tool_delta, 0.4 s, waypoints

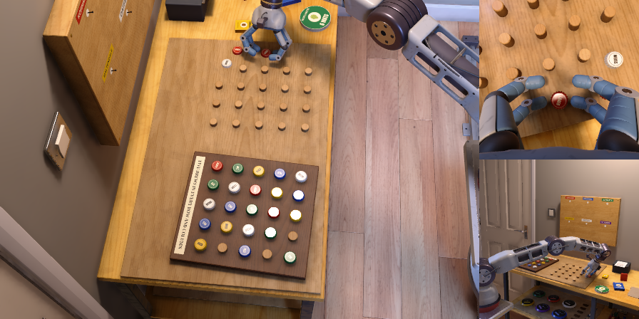R -12 1349 1075, -16 87 -47, -94 0 33, 37, tips 18 -27 131, 18 26 130, -18 26 131, -18 -27 131. Base. Camera 1370, -5 88 48, 100 6 0

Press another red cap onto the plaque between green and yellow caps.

R497500505500500500481t500509500i500492500m500494500r500507500 B500500500
